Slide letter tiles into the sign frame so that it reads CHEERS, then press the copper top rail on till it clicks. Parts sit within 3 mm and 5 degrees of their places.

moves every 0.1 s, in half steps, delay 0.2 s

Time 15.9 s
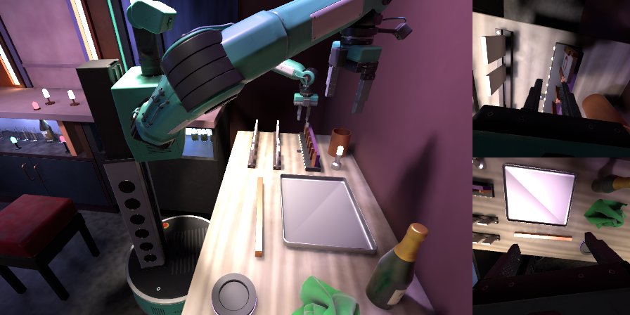C532 R563549387500600500517500401110e486520340 L581624531500600500599500486030e502543575

L402502447
L402502447e486470502
L400502447e486468496
L400502447e489470493
L400504445e491474489
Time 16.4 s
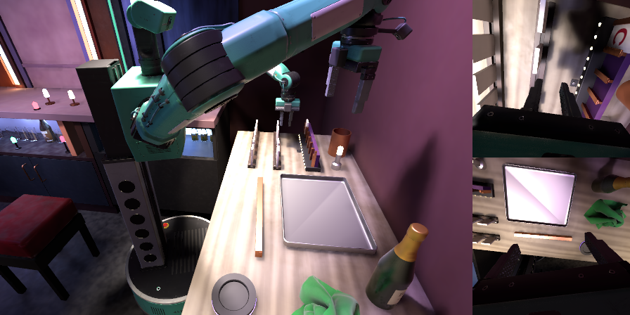C532 R563549387500600500517500401110e486520340 L556624517500600500599500486030e495534579

L404502447e496476483
L402502447e497476477
L402502447e499476474
L415508455e504482472
L442514468
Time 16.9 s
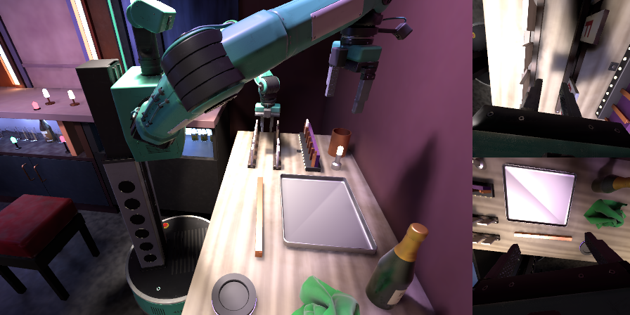C532 R563549387500600500517500401110e486520340 L531625503499600500599501486030e493525576

L466516484
L485510494
hold
L498498502
hold
